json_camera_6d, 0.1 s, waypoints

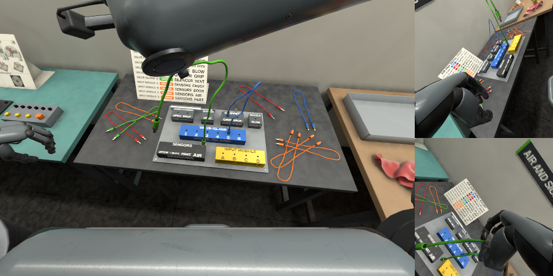R -50 -143 342, 19 48 86, -12 -85 51, 0, tips 16 36 107, 24 53 108, 6 45 64, -14 43 56. L -470 43 459, -1 55 84, -65 64 -42, 25, tips 17 -26 123, 25 -67 125, 6 -67 124, -14 -68 121. Base. Head 0 57. Camera 716, 0 -54 -84
{"right": {"position": [-0.050, -0.143, 0.342], "rotation": [-0.974, 0.199, 0.106, -0.119, -0.854, 0.507], "gripper": 0.000, "thumb": [0.016, 0.036, 0.107], "index": [0.024, 0.053, 0.108], "middle": [0.006, 0.045, 0.064], "ring": [-0.014, 0.043, 0.056]}, "left": {"position": [-0.470, 0.043, 0.459], "rotation": [0.763, 0.543, -0.349, -0.646, 0.638, -0.420], "gripper": 0.025, "thumb": [0.017, -0.026, 0.123], "index": [0.025, -0.067, 0.125], "middle": [0.006, -0.067, 0.124], "ring": [-0.014, -0.068, 0.121]}, "base": [0.000, 0.000, 0.000], "head": [-0.001, 0.999]}

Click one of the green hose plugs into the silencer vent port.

{"right": {"position": [-0.043, -0.136, 0.344], "rotation": [-0.962, 0.219, 0.161, -0.106, -0.848, 0.520], "gripper": 0.000, "thumb": [0.018, 0.042, 0.104], "index": [0.024, 0.047, 0.105], "middle": [0.006, 0.045, 0.063], "ring": [-0.013, 0.043, 0.056]}, "left": {"position": [-0.470, 0.042, 0.460], "rotation": [0.763, 0.544, -0.349, -0.646, 0.638, -0.419], "gripper": 0.025, "thumb": [0.016, -0.026, 0.123], "index": [0.025, -0.067, 0.125], "middle": [0.006, -0.067, 0.124], "ring": [-0.015, -0.067, 0.121]}, "base": [0.000, 0.000, 0.000], "head": [0.000, 0.999]}
